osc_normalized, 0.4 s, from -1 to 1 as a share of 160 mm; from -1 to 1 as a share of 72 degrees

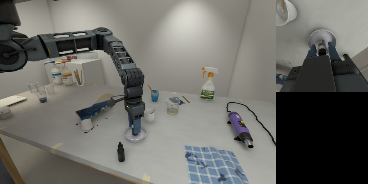R 450 -445 43, -1 0 -100, -71 -71 1, 42. Camera 15 -635 397, 87 34 -37, 35 -94 -3

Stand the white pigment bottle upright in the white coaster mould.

[0.002, 0.004, 0.237, 0.000, 0.000, 0.000, 0.10]
